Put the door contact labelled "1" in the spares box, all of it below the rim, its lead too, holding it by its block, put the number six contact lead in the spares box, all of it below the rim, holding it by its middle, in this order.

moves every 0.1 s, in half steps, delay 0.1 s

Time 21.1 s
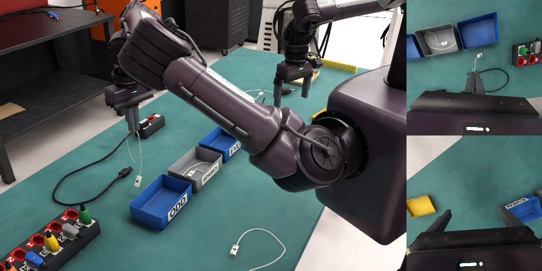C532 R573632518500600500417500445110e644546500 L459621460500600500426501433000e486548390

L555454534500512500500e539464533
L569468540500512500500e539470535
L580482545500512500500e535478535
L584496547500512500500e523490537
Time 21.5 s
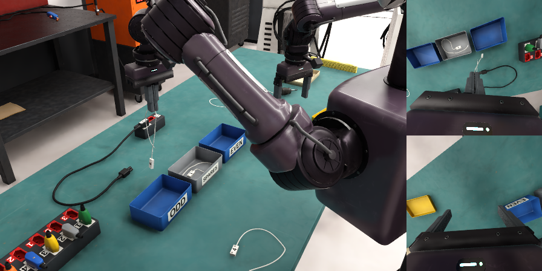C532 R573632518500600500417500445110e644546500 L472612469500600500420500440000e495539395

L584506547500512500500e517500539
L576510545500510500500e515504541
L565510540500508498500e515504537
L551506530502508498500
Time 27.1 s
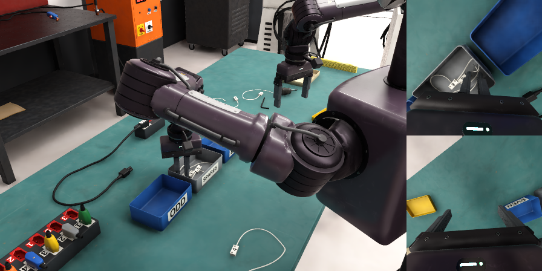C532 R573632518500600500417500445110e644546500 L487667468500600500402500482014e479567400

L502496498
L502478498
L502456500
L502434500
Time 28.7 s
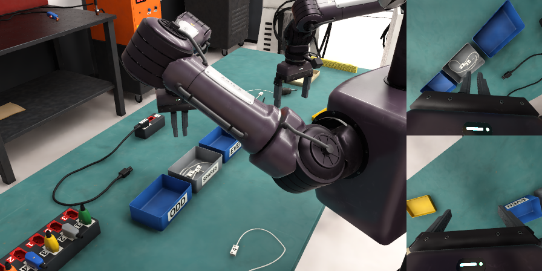C532 R573632518500600500417500445110e644546500 L487632468500600500402500482014e486549394

hold
hold
L502500498
hold
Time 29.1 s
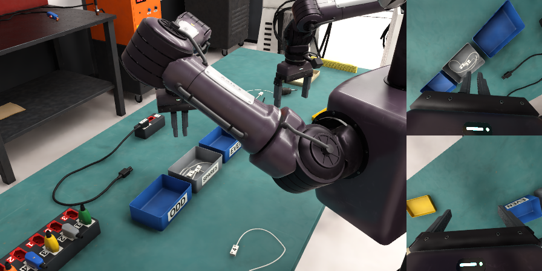C532 R573632518500600500417500445110e644546500 L487632468500600500402500482014e486549394

hold
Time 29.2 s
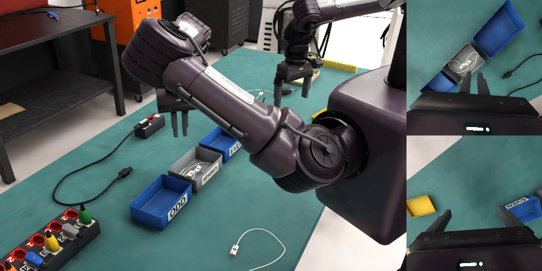C532 R573632518500600500417500445110e644546500 L487632468500600500402500482014e486549394

hold
hold
hold
hold
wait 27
done
